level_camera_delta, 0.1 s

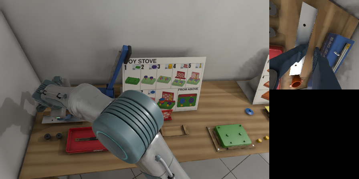R -264 699 409, -4 95 31, -10 -31 95, 21. Base. Camera 752, 7 78 63, 100 -9 0

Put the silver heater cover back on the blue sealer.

R500491500500500500494 B500500500
